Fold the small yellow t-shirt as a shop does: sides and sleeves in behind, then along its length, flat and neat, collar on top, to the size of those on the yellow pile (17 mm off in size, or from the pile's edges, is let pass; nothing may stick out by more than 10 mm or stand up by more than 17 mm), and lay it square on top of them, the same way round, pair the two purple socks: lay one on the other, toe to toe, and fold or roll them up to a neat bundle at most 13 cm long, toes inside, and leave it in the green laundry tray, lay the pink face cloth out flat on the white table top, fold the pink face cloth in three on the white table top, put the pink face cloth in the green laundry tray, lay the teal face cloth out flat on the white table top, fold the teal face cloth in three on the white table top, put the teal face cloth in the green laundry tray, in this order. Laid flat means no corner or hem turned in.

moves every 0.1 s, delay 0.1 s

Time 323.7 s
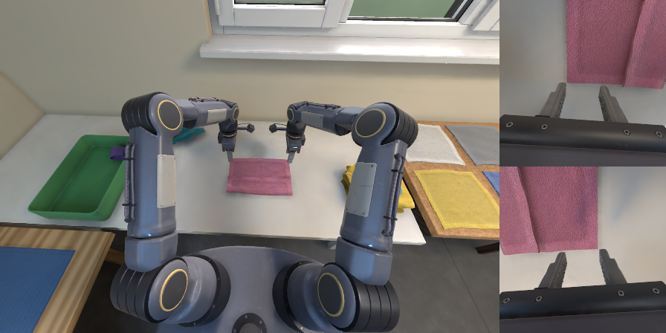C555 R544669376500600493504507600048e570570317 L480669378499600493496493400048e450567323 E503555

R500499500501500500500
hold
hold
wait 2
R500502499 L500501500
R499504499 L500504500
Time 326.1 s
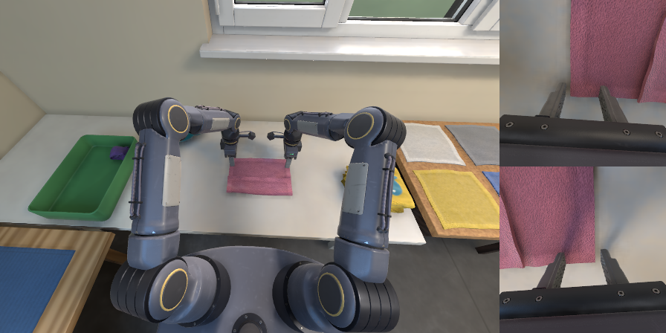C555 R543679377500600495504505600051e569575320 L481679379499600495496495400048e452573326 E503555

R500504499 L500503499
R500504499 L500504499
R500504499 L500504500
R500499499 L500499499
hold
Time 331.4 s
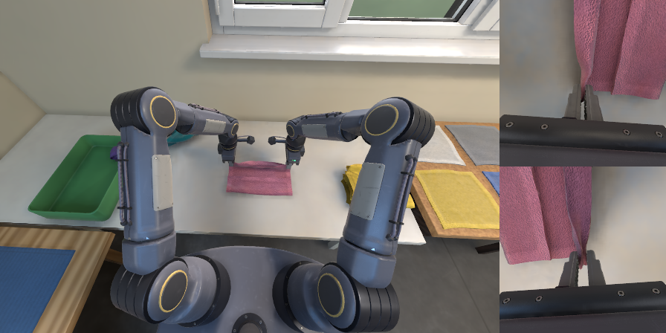C555 R543674367500600501504499600012e571564313 L480674370500600501496501400005e449562319 E503555

R499488488506500500500 L499488489506500500500
R500489488506500500500 L499489489506500500500
R500491488506500500500 L500491488506500500500
R499493488506500499500 L499493488506500500500
R500496487506500499500 L499496487507500500500
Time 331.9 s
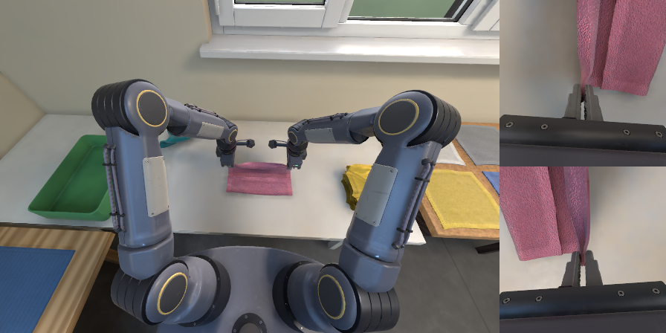C555 R543668362501599512504488599007e571556307 L480668364500599512496512401005e449554313 E503555

R499498486506500500500 L499499487507500500500
R499500486507500500500 L499501486507500500500
R499502486508500500500 L499502486507500499500
R499504485508500499500 L500503486508500499500
R500504486507500499500 L500504487508500500500
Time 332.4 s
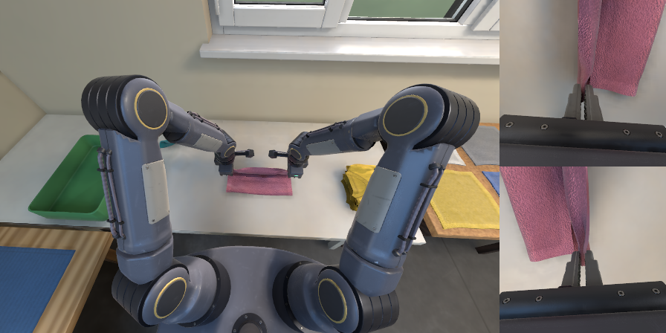C555 R542669355501597524504476597007e567550301 L479669358501597524496524403005e453548306 E503555

R500505488507499499500 L499505487507500500500
R500506488506500500500 L499506488506500500500
R499508488505500500500 L499508489505500500500
R499510489505500500500 L500509490505500500500
R499512489504500500500 L499509491505500500500
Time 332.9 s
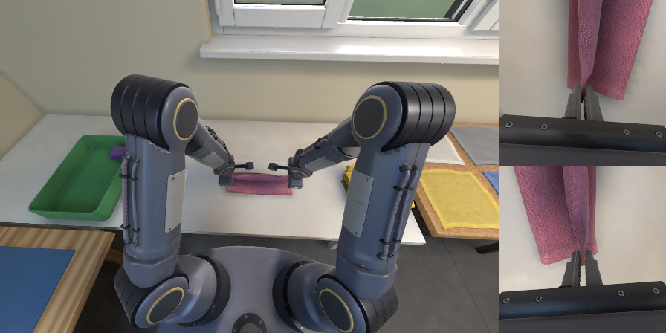C555 R542672349502594534504466594007e553546298 L479672352502594535496535406005e467546301 E503555

R499508492504500500500e424513494 L499508493505500500500
R501504495504500499500e441515494 L499506495504500500500
R501502498503500499500e463512496 L500505497
L500502498
L500500499501500500500
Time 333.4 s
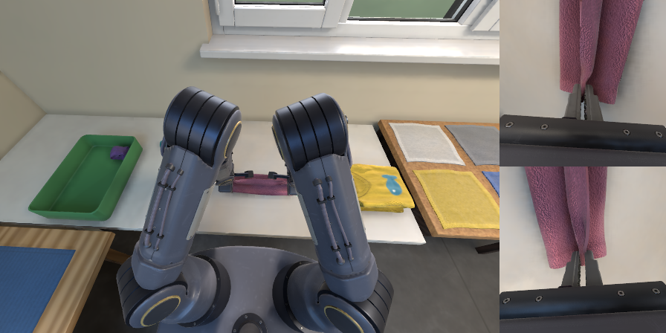C555 R542676347502592540503460592007e522551296 L479676349502592540496540408005e484549297 E503555

hold
L500500499
hold
hold
R500498501501500500511 L500498502500500500514
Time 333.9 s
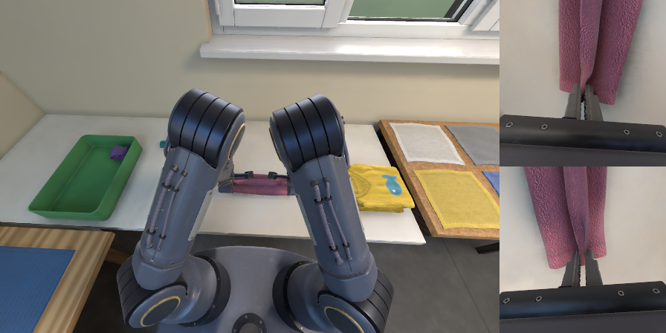C555 R542676347502592540503460592007e521551296 L479676349502591541496541409005e485550297 E503555

R500497504501500500523 L500497504500500500526
R500497505500500500500 L500496506
R500497506500500500527 L500496506500500500526
R501497505 L501496505
R500497505 L500497504
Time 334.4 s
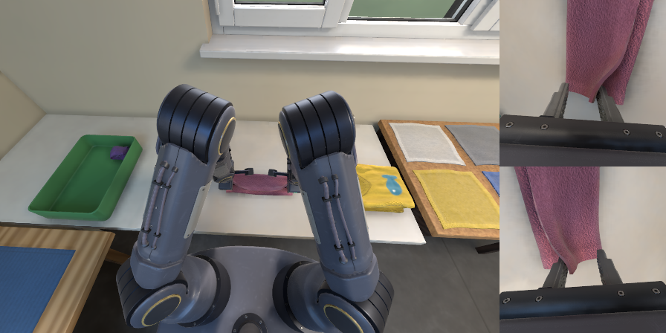C555 R542675349502592540503460592040e524550297 L479675352502592540496540409041e481549298 E503555

R500497503 L500498503
R500498501
hold
R500500499500500500503
hold
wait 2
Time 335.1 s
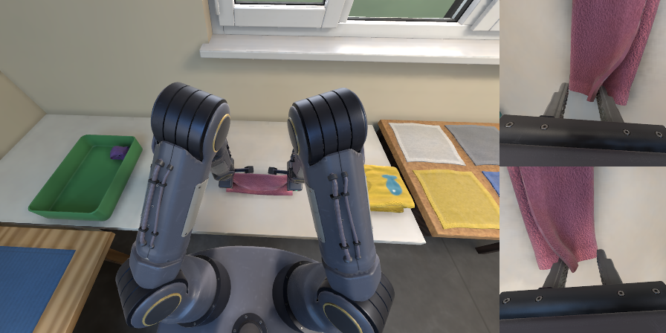C555 R542674351502592540503460592040e528549297 L479674353502592540496540409041e480548299 E503555

hold
hold
R500498497 L500498498
R500497496 L499497496
R501496494 L498496494
R502495492 L497495493
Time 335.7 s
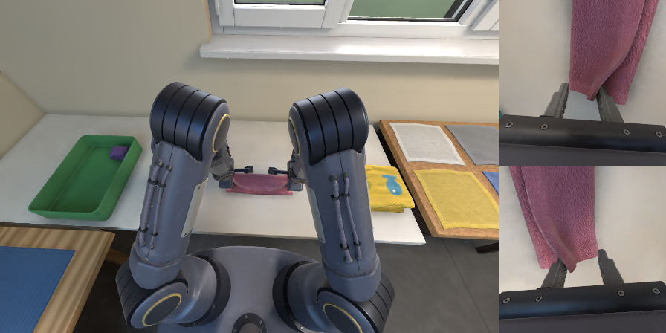C555 R542674350502592540503460592043e528549296 L479674353502592540496540409041e479548298 E503555

R503494492 L497494493
R504494492499500500500 L495493493499500500504
R505497490496500501500 L493493494498500500500
R507495494495500501504e577488504 L491493495496500500507
R511492497496500500500e584494501 L490493496495500500500
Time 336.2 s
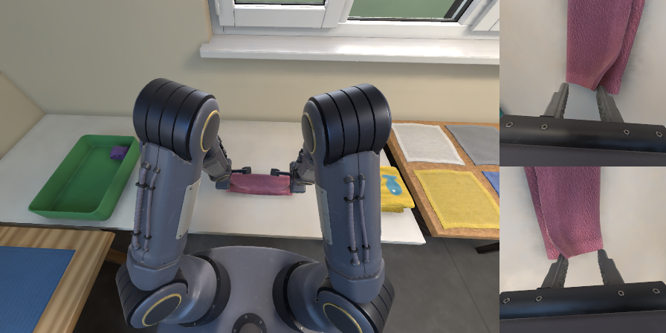C555 R544672346502593538503462593043e536545295 L477671350502592539496539408044e475545296 E503555

R512490497496500500506e573500496 L489493497495500500500
R511491497496500500500e554503495 L489493497495500501500
R508492497495501500508e536503495 L491493498495499500504
R504495497496505501500 L494495498496495499500
R502496498497510502500 L496495499497491499500
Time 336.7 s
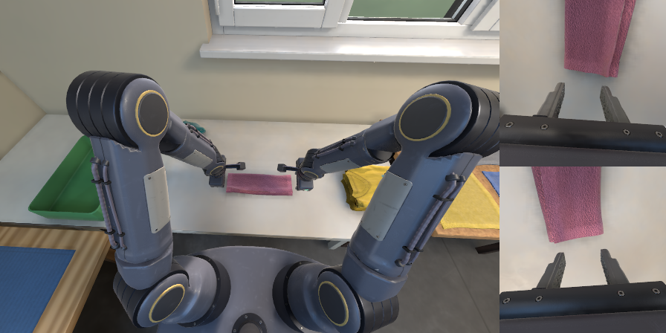C555 R549667345502595530504470595051e568544293 L472668348501595531496531405052e456542298 E503555

R501496498497514503500 L499495499497487498500
R501495499497516503503 L500495500497484498500
R500495500498517502500 L499496499497483498500
R500496499498517502500 L499496499498483498504
R500496499498517502500 L498496499498484497500
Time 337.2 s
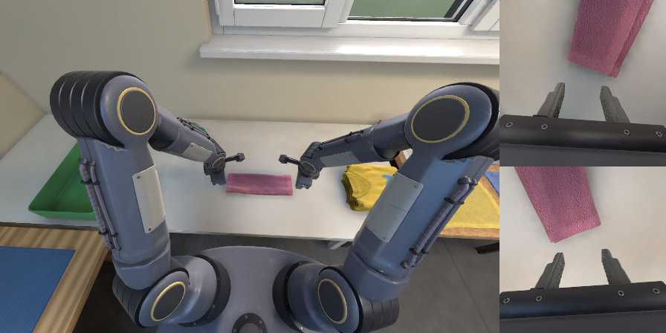C555 R550665345505597524528475593054e570543292 L471665348498597525520525405052e453541298 E503555

R501496499498517503503 L499496499498484497505
R501496499498516503500 L499496499497484498500
R501496499498517502500 L500496500497483498500
R500496499498517502500 L500496500497483498500
R500496499498517502500 L499497499498484498503
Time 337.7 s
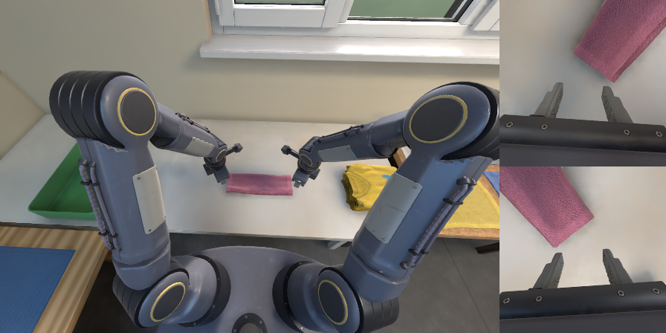C555 R551663344507598519556481581057e569543292 L470664348495598519548519415057e454541297 E503555

R500496499497517503500 L499497499498484498500
R500497499497517503504 L499496499497484497500
R500497499498516503500 L499496500497484497500
R500497499498517502505 L499497500497483498503
R500496499498517502500 L500497499498483498500
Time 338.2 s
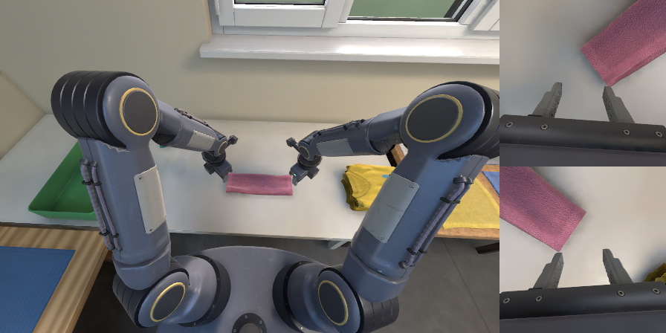C555 R551662344507599512579487561057e568543292 L470662349495599513572513432060e454541297 E503555

R501497499498517502500 L500497499498484498500
R501497499498516503500 L500497499498484498500
R500498499498516503503 L500498499497484498500
R500498499498517502500 L500498500497484497500
R499498499498517502500 L499498500497483497504
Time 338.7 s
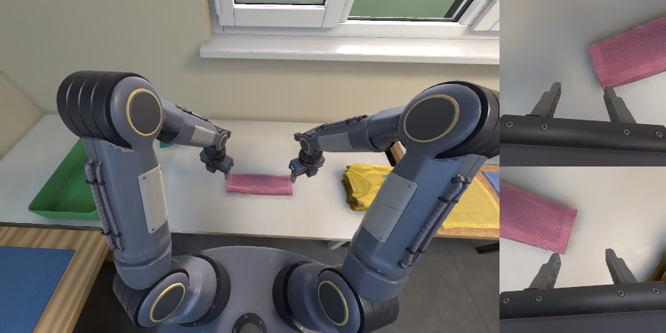C555 R551661344505600506594493535065e567543293 L470661349495600507589507456063e456542298 E503555

R499498499498517502500 L499498500498483498500
R500499499498517503500 L499499499498484498505
R500499499498515503500 L500499499498486498500
R500499500498513502503 L500499500498487498500
R500499499498510501500 L500499500498490498500
